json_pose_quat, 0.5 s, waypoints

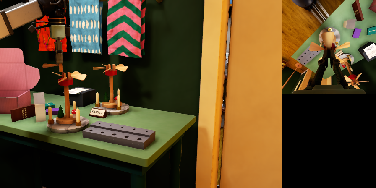R 710 -49 283, -1 0 -100, 63 77 -1, 5. Base. Camera -168 -880 426, 86 45 -24, 47 -88 0
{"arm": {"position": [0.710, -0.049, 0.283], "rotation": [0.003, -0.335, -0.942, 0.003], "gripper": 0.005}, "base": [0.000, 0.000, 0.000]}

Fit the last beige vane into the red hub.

{"arm": {"position": [0.709, -0.047, 0.256], "rotation": [0.000, -0.329, -0.944, 0.002], "gripper": 0.000}}
